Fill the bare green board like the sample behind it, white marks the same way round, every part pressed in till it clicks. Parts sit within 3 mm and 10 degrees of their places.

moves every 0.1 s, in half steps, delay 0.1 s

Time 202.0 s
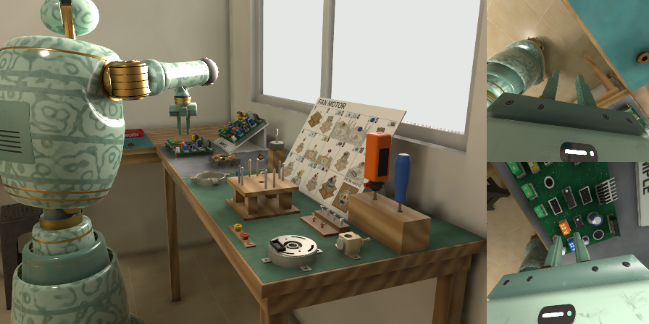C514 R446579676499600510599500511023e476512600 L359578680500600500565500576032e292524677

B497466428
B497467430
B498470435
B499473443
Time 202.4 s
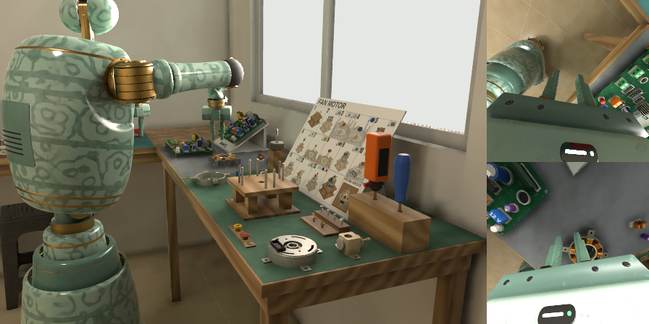C514 R482579645501599510599500489023e494512565 L398578667500600500580500560032e331524680

B499478453
B499484466
B499491480
hold
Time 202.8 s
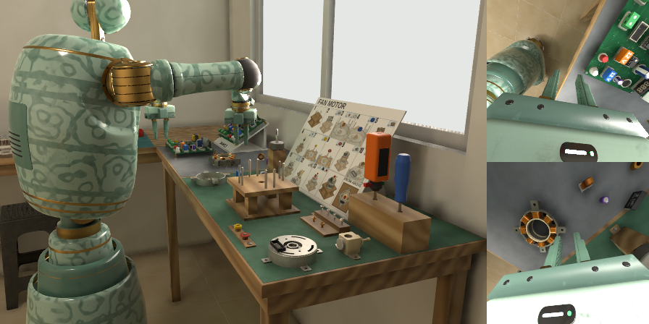C514 R500579623502599510597500477023e501512546 L420578656500600500587500550032e351524678

hold
hold
hold
hold
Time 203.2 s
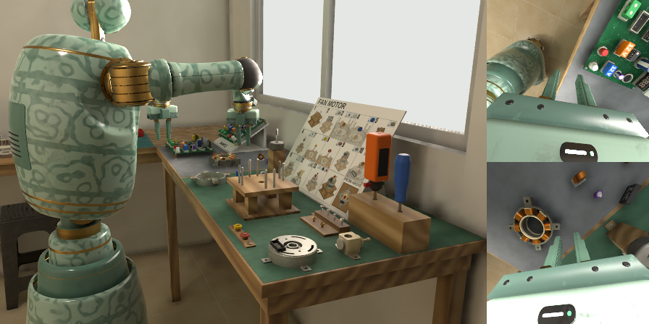C514 R500579623503599510597500476023e501512546 L420578656500600500587500549032e351524678

hold
hold
R502474490500500500506
R508452477
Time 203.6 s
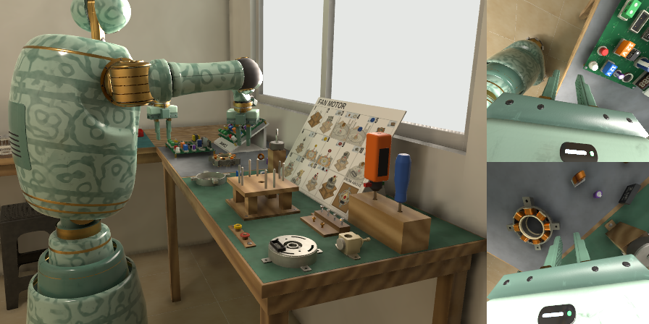C514 R500578623503600510597500476024e501511545 L420578656500600500587500549032e351524678

R519450454497500501500
R530462430
R537478416495500502500
R540494410
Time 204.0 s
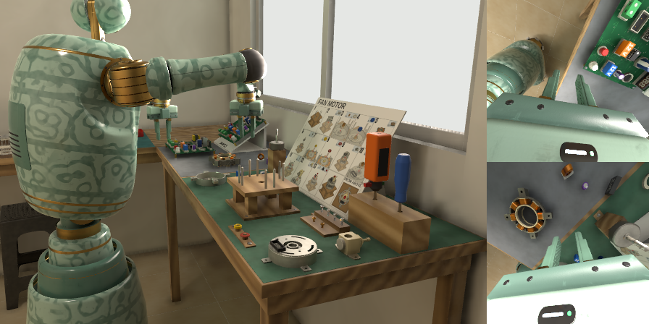C514 R506569611502600509597500476029e506505533 L420578656500600500587500549032e351524678

R538504410495500502500
R538510410495502502500
R540510410495500502500
R540510410495500502500
